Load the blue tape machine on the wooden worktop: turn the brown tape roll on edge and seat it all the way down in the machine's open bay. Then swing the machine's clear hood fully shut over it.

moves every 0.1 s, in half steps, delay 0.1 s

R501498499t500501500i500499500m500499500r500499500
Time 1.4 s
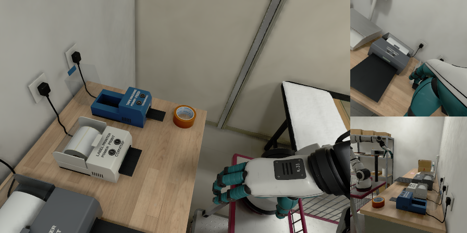C548 R547598288500600500403500523096t515488623i521606624m504606625r487607622e664560314

R502502511499498501500t500512501i500488501m500488500r500488500
R501510534500492503500t500512501i500486501
R503518565500486506500t500514501i500487500m500488500r500489500
R500526589498480507500t500513500i500488500m500488500r500488500
R501530605498478507500t500512500i500488500m500488500r500488500
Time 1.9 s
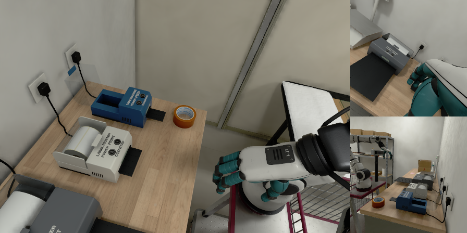C548 R547602301497600499401497513069t515505625i521587625m504590625r488591622e668562323

R501532608498478507500t500512500i500488500m500488500r500489500
R501532608498478510500t500511500i500488500m500488500r500488500
R501532608498478510500t500510500i500495500m500489500r500489500
R500532609500478508500t500502500i500496500m500495500r500495500
R500530606500478508500t500502500i500498500m500497500r500497500
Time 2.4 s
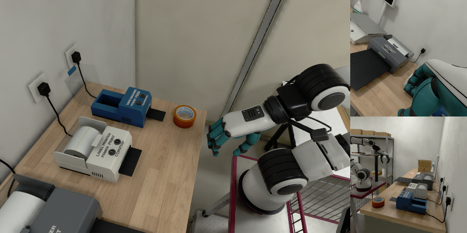C548 R546611330490599494401490492038t515520625i521573625m504573625r488573622e673566345

R500530606500478508500t500502500i500497500
R500530606500478508500t501510498i500494499m500496499
R500532609500476508500t500504499i500498499m500498499
R500530606500478508500t500499500i500502500m500501500
R500530606500478506500m500502501e494550603
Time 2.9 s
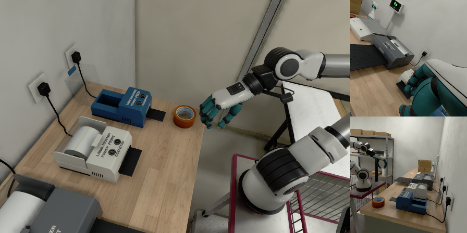C548 R545620359484598489406481471030t515525624i521569625m504570625r488572622e674575372

R501530608500478506500
R500530606500478508500
R500530609500478508500
R498532608500478508500
R500536606500478508500
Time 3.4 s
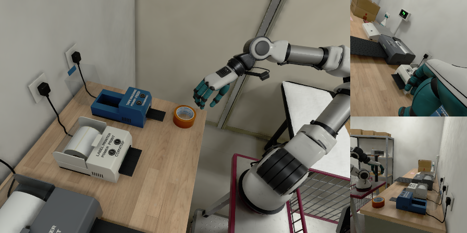C548 R544629389480596483416474452034t515523624i521571625m504572626r488572622e670593399

R500546600500478506500
R499558593500480506500
R498570583500480506500e471552551
R500580576500480506500e467520533
R499584561500484506500e468506524
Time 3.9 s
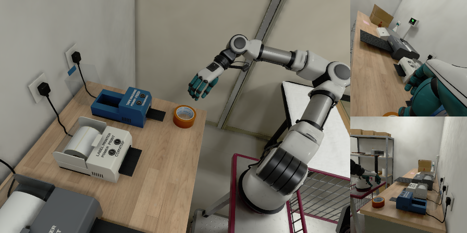C548 R544647413478595477429468437034t515523624i521571625m504572626r488572622e663609415

R499588550500486506500e471508524
R501574534501490504500e475512520
R503550519501494501500e482506513
R501528507e488498505
Re494496503
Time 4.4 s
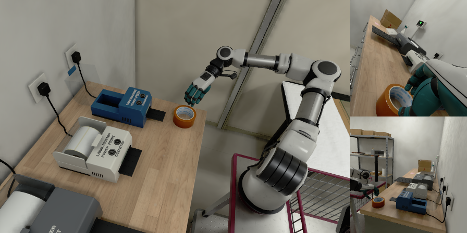C548 R544665422477594475436465432034t515523624i521571625m504572626r488572622e657611419

hold
R503496497
R503496497500498500500
hold
R500500497
R500514494
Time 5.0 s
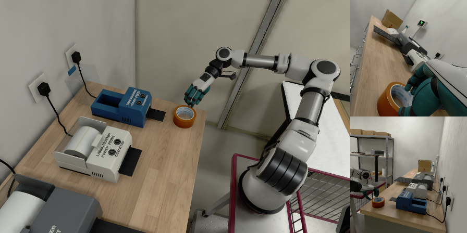C548 R544665422477594475436466431034t515523624i521571625m504572626r488572622e657611420

R499530493e497510506
R499546493501500501500e490498507
R500548497e488498505
R501536499
R501522499
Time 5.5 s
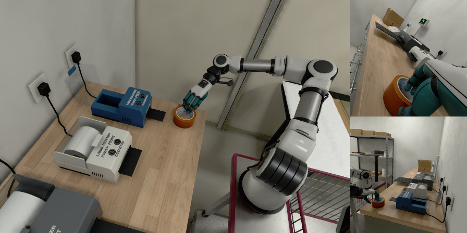C548 R543675421476594475436466431034t515523624i521571625m504572626r488572622e655613421

hold
hold
hold
R503498497
hold
R504496496
